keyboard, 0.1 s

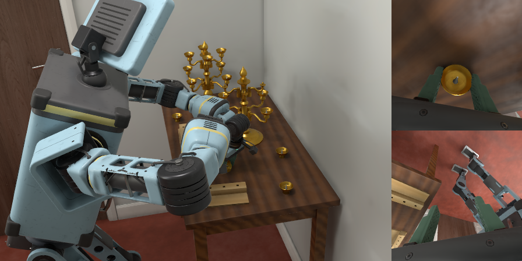R -73 802 1088, -27 95 16, -61 -4 -79, 60. L 43 1032 1497, -21 96 18, -67 0 -75, 45. Base. Camera 1055, -4 50 87, 100 8 0

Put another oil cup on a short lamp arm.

L> d2 r20 w2 k2 l2 x10
